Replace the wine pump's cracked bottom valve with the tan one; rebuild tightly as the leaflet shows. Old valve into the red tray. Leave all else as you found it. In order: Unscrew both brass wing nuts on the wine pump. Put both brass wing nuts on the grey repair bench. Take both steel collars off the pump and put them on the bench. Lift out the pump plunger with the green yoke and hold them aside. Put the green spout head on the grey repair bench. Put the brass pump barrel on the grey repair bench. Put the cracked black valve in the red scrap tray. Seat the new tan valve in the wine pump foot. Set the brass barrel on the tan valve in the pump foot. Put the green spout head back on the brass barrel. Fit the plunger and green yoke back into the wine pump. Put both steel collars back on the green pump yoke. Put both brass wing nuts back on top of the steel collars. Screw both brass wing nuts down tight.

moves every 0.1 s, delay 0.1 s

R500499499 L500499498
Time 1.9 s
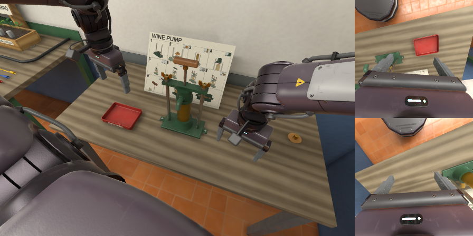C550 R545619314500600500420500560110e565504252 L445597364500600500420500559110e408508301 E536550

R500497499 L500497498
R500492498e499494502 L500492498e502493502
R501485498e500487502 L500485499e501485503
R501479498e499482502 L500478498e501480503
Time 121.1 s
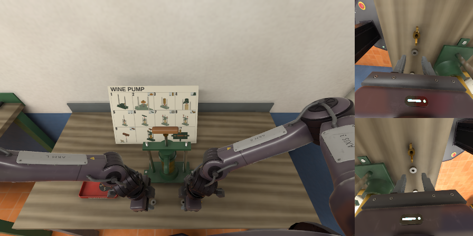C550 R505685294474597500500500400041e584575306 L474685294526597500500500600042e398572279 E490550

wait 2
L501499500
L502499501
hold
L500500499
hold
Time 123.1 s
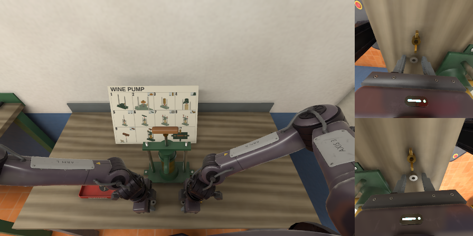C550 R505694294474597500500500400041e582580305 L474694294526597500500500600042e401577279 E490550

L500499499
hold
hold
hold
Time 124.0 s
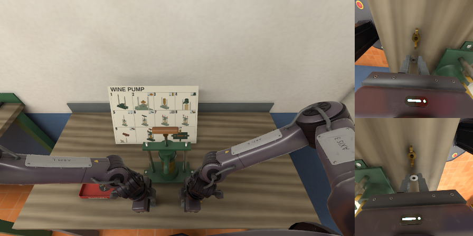C550 R505690294474597500500500400021e583578306 L474690294526597500499500600021e400575279 E490550

R500452501e511474503 L500452502e489471501
R500450503e510473502 L500450503e491470500
R500449505e509473501 L499450504e491471498
R500450506e508473501 L499450506e493472497
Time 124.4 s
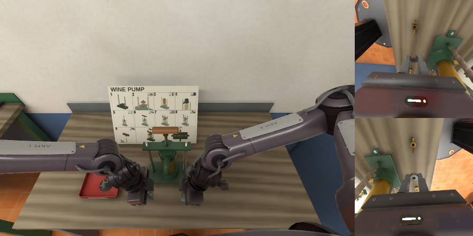C550 R505670295474596500500500400021e588567307 L474670295526596500499500600021e395563279 E490550

R500451507e508473500 L500450507e493472498
R500450507e506472499 L500450506e495473496
R500450507e506472498 L500450507e495473495
R500451508e505474496 L499451508e497474495
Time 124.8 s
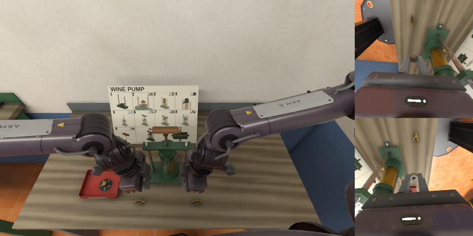C550 R505645299474597500500500400021e592554306 L474645299526597500499500600021e391550277 E490550

R501453514e506475495 L499453514e499475496
R501457521 L499457521
R501466532 L498466532
R501477541 L497477541
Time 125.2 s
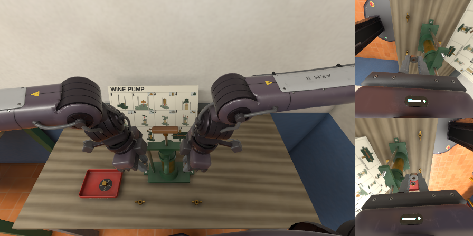C550 R505625307474597500500500400021e595543304 L473625307526597500500500600021e391539275 E490550

R501487544 L498487543
R502495540 L498495539e517495513
R502502524501500500500 L498502525
R501506509 L499506510
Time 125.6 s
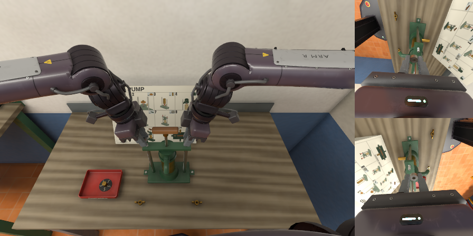C550 R506620323474597499500499400021e594541304 L472621323526597499500501600021e397536279 E490550

R500505501 L499505501
R499502500 L499502499
hold
hold
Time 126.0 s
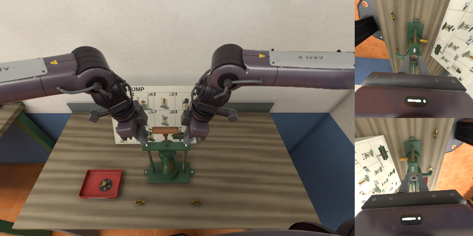C550 R506623326474597500500500400021e593542304 L472623326526597500500500600021e398537280 E490550

L500500500
hold
hold
hold
hold
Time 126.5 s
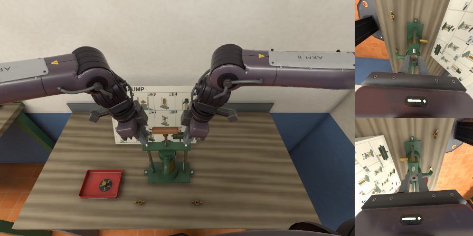C550 R506623326474597500500500400021e593542304 L472623326526597500500500600021e398537280 E490550

R500504499500500500505 L500504499500500500505
R501509499 L500509499
R501511499 L500511498
R500510499e497502502 L500510498
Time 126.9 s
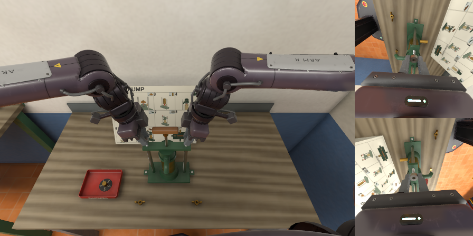C550 R506625326474597500500500400021e593543305 L472625327526597500500500600021e398538281 E490550

R500508498 L500508498
R500505498 L499506499
R500503498
L500500498
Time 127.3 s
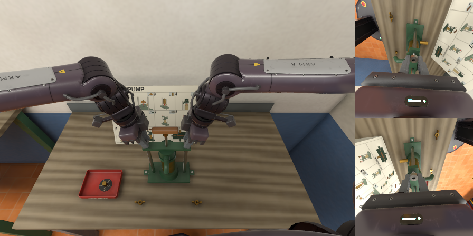C550 R506629326474597500500500400021e593544305 L472629326526597500499500600021e399540281 E490550

R500499499
hold
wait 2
R499503499500500500508 L500503499501500500508
R500506499 L500506499
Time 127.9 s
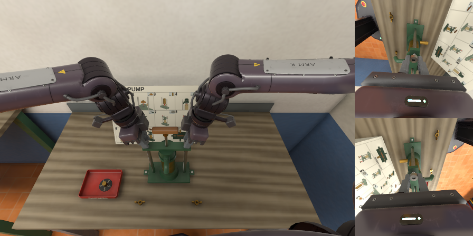C550 R506629326474597500500500400021e593544305 L472629326526597500500500600021e398540281 E490550

R500507499 L500507499500500500500
R500506499 L500506499
hold
hold
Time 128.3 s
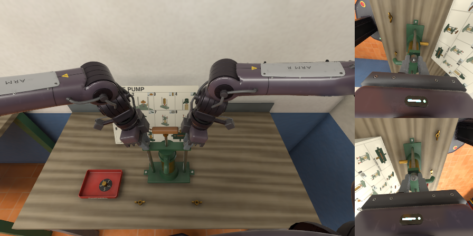C550 R506632326474597500500500400021e593545305 L472632326526597500500500600021e399542282 E490550

hold
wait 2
R500500499500500500521 L500500499500500500521
hold
hold
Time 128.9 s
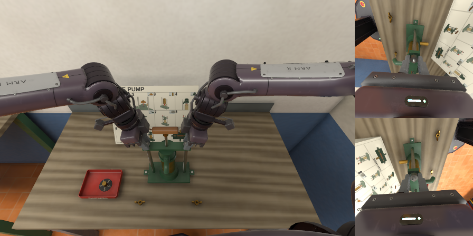C550 R506632326474597500500500400021e593545305 L472632326526597500500500600021e399542282 E490550

hold
hold
hold
R500495499 L499495499
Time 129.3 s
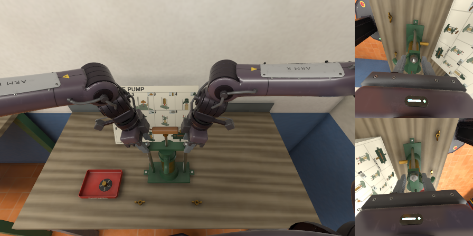C550 R506632326474597500500500400042e593545305 L472632326526597500500500600042e399542282 E490550

R500487499 L499487499
R503482490 L497482490
R508483475 L492483475e485490486
R512489461 L486489461e478492479
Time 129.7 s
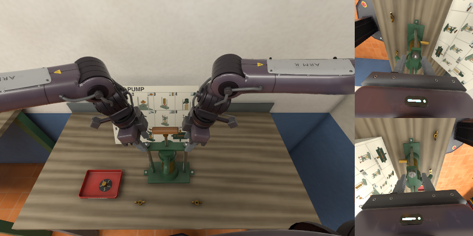C550 R508627323474597500500500400042e594544304 L471627323526597500500500600042e397540280 E490550

R516498454 L483498454
R516512456e516506487 L484512456
R513527463 L487528463
R510539472 L490540473
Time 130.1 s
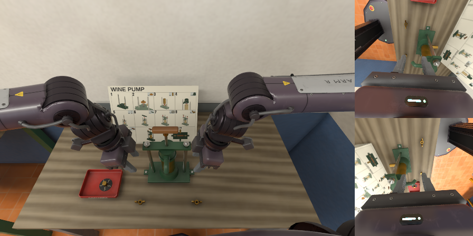C550 R514629306474597500500500400042e603545299 L464629306526597501499499600042e386540271 E490550

R507546482500500500500 L493547482
R505549487 L495549487
R504550489e496522503 L497550489e503524505
R504550489e494521503 L497550489e504523506
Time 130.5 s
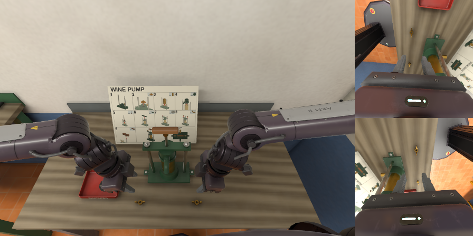C550 R517650298474597500500500400042e604555297 L462651298526597500499500600042e383550268 E490550

R504550490e493523503 L497549490e505525504
R503550492 L497549492e507526505
R502548495 L498548495
R501540497 L499540497
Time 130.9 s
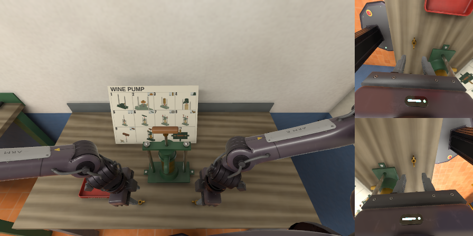C550 R518673294474597500500500400042e601565298 L460673294526597500500500600042e386561270 E490550

R500527498 L500527499
R500514499 L500514499
R500505499 L500505499
L499501499
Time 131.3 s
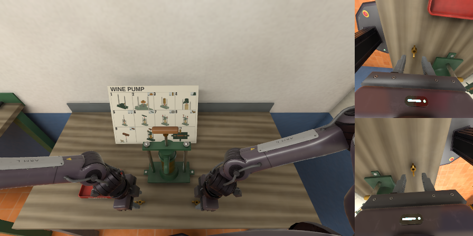C550 R518683294474597500500500400042e598572299 L460683294526597500500500600042e389568271 E490550

hold
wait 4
R501500500
L500500499
hold
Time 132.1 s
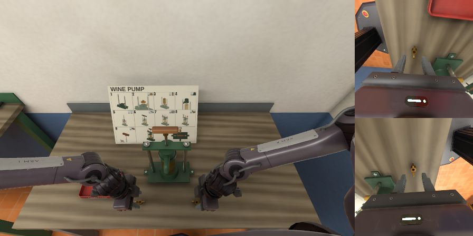C550 R519684294474597500500500400042e598572299 L460684294526597500500500600042e389569271 E490550

hold
hold
R500504499 L500504499
R500510499 L500510499
R499516499 L500516499
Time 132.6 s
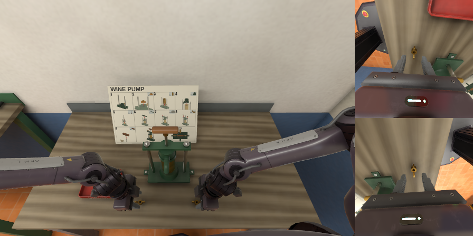C550 R519684294474597500500500400042e598572299 L460685294526597500500500600042e389569272 E490550

R499519499e490509504 L500519499e504517497
R500516498 L501517499e503516496
R500511499 L500512498
R500506499 L500505499
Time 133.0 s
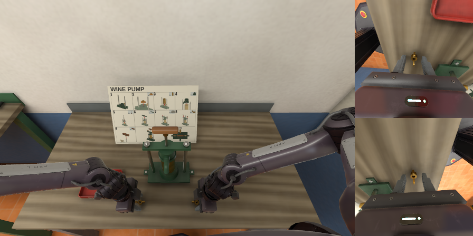C550 R519692294474597500500500400042e595576300 L460692294526597500500500600042e391575271 E490550

hold
hold
R500499499500500500472 L500500499500500500472
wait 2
R500499500
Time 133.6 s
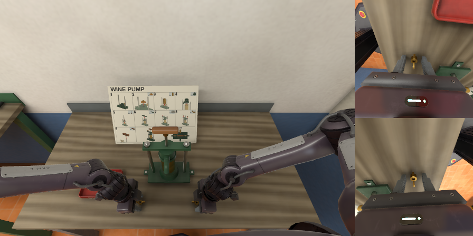C550 R519694294474597500500500400042e594577300 L460694294526597500500500600042e391576271 E490550

hold
hold
hold
hold
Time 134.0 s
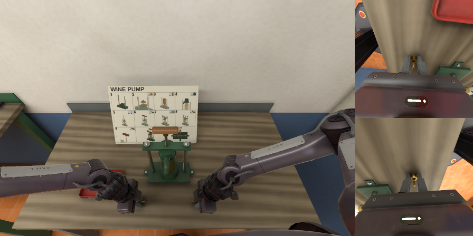C550 R519694294474597500500500400017e594577300 L460694294526597500500500600017e391576271 E490550

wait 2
R500492499500498500496 L500492499500499500496
R500482499500496500508 L500482499500497500508
R500468499500493500500 L500468501500494500500
R499457499500490500500 L500457501500492500500
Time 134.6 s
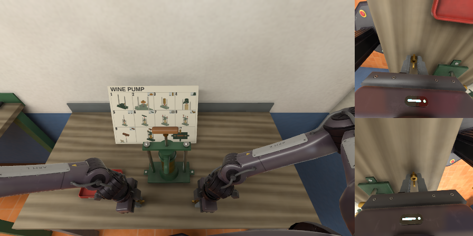C550 R519690294474597499503500400017e596575299 L460690294526597501497500600017e389575270 E490550

R499451501500489500500e508471503 L501451502500491500500e488475494
R499449503500488500500 L502450503500491500500
R498449505500488499500 L502450506500491500500
R497449506500488499500 L502450507500491500500
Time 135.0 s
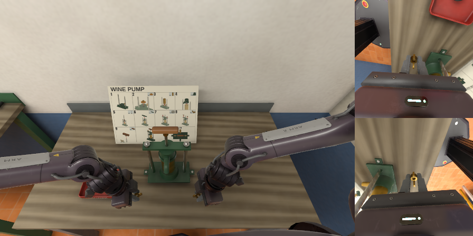C550 R518672295474596496517500401017e600563299 L460673295526597504486500599017e383565267 E490550

R497449506500488500500 L503449507500491500500
R497448507499488500500e501472500 L503449507500491500500e499477500
R497449507499488499500e499471502 L503450508499490500500e499475503
R496450509500488500500e496473501 L504451510499490500500e502476502
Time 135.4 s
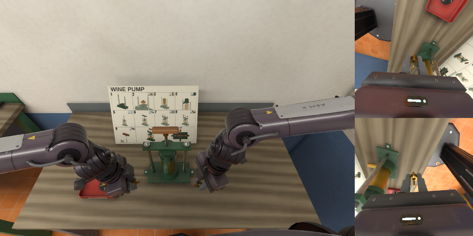C550 R517647298476597491537500407017e602551299 L462647299525597508470499595017e381555264 E490550

R494453516500488500500 L506453515500491500500e505479506
R491457524500489500500 L508456522500491500500e511481512
R487468533500493500500 L512467531e517483519
R485479541 L515478539500498500500
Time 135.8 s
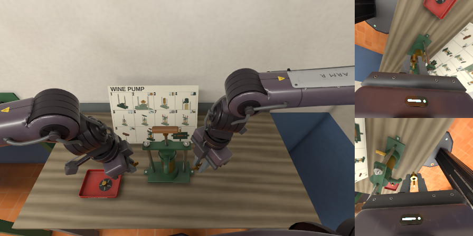C550 R514626305478597487553501415017e600540300 L464626306523597512456500590017e383545267 E490550

R485488543 L516487541
R486494539 L515493538
R490501524 L509500524
R495505509 L504505509
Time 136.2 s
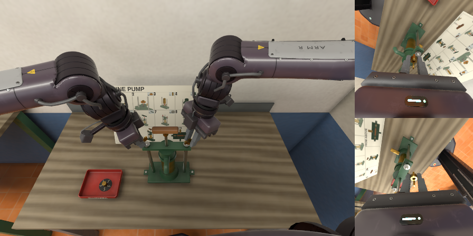C550 R509620321478597486555500416017e590536305 L470620321523597511455500589017e393541277 E490550

R498505501 L501505501
R499502499 L500502499
R500500500 L500501499
hold
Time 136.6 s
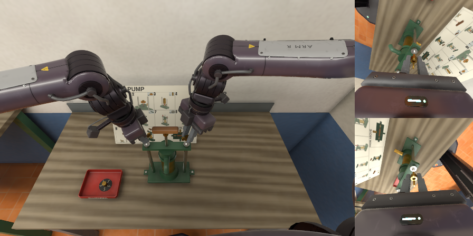C550 R507621326478597486555501416017e588537306 L472622326523597512455500589017e394542279 E490550

L500500500
R500500499
hold
hold
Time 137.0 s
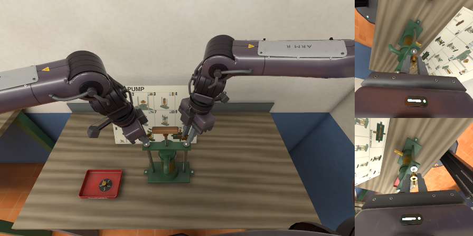C550 R507622326478597486555500416017e588537306 L472622326523597512455500589017e395542278 E490550

hold
hold
R500505498500500500505 L500505499500500500505
R500510498 L500510499
R500511498 L500511499
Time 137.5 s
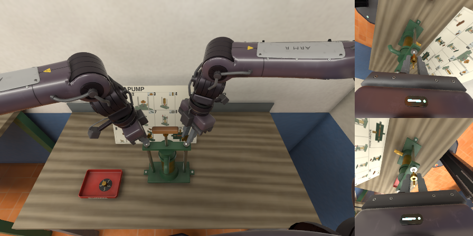C550 R507623326478597486555500416017e588538307 L472624326523597512455500589017e395543279 E490550

R500510498 L500510499
R500508499 L500509498
R500506499 L500506498
R500503498 L500503499
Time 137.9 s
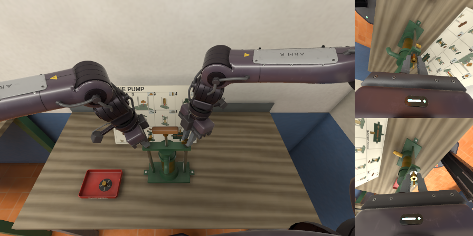C550 R507628326478597486555500416017e588540307 L472628326523597512455500589017e395545279 E490550

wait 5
L500498498
hold
hold
R500499498500500500539 L500499498500500500539
hold
hold
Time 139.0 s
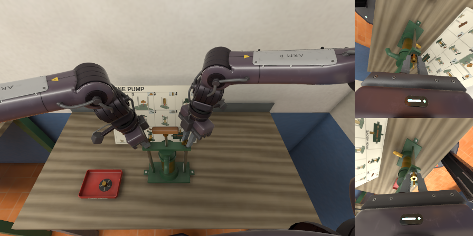C550 R507628326478597486555500416017e588540307 L472629326523597512455500589017e395546279 E490550

hold
hold
L500499499
R500500499
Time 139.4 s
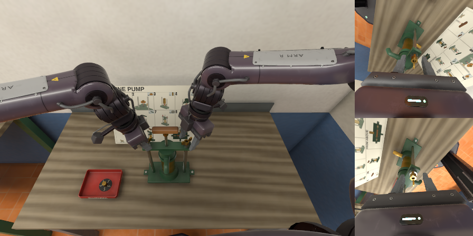C550 R507628326478597486555500416056e588541307 L472629326523597512455500589050e395546279 E490550

hold
R502498497500504500500e501497499 L502498497500505500500
R505496495500512500500 L506495494500512500500
R509496493500517500500 L510493492500516500500
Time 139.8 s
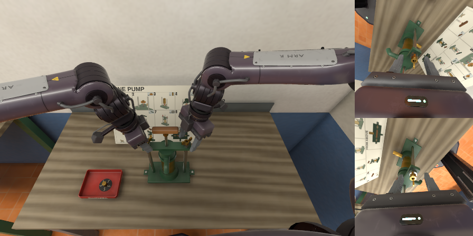C550 R507629326478597486554500416056e589540307 L472629326523597511456500590056e395546279 E490550

R512497492500518500500 L512494491500516500500e507493505
R513498490500515500500 L513496489501512500500
R514500486500511500500 L514498485
R509500481500506499500 L509499481
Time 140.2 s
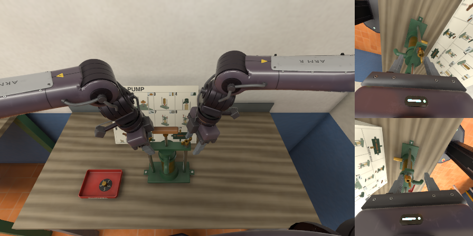C550 R512627323475597492530500405056e596542302 L477627322525597506478500598056e397543281 E490550

R501500477500502499500 L499500477
R490498478 L487501478
R479497483 L478502485
R473496494 L474503496
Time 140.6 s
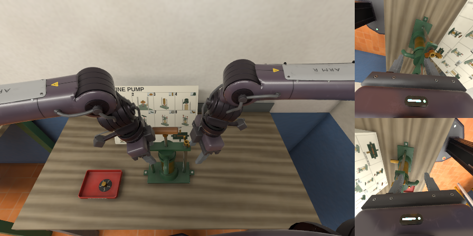C550 R513628315475597494524500403056e599543300 L478627315525597506479499598056e394544278 E490550

R473497506e476495515 L474503507
R483499515e483495510 L484502517
R496500521 L498500522
R509501520500500501500 L510499519
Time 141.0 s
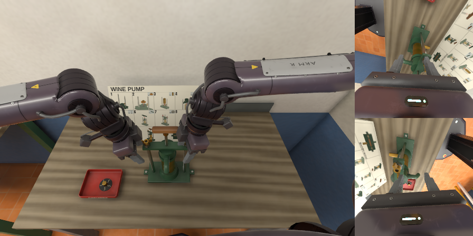C550 R503626316475597494524500403056e591541307 L469628316526596506479499598055e390545275 E490550

R521502516 L521497514e519495516
R526503507 L526496505500500500500
R527503496 L527496494
R521502485 L519497484
